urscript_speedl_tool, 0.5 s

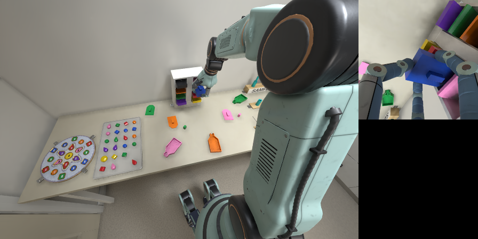R 125 441 528, -9 97 21, -21 -22 95, 47, tips 0 -17 146, 34 19 151, -34 18 151. Base. Camera 612, 0 79 61, 100 0 0

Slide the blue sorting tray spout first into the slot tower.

speedl(in_tool([0.000, 0.050, 0.012, 0.00, 0.00, 0.00]), a=5)
rq_move(198)
set_thumb([0.000, 0.000, 0.000])
set_index([0.000, 0.000, 0.000])
set_middle([0.000, 0.000, 0.000])
set_base([0.000, 0.000, 0.000])
